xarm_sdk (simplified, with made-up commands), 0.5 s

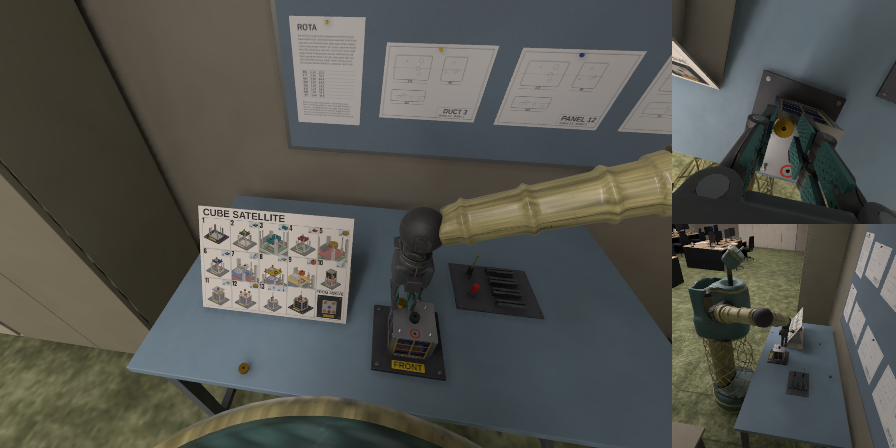R 543 -18 146, 0 0 -100, 20 -98 0, 27. Base. Camera 129 24 749, 70 22 -68, 30 -95 0
arm.set_servo_cartesian([543.0, -18.0, 146.0, 180.0, -0.1, 11.5])
arm.set_gripper_position(202)
base.move(0.0, 0.0, 0.0)

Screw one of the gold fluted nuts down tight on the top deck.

arm.set_servo_cartesian([542.9, -17.3, 145.4, 180.0, -0.1, 70.7])
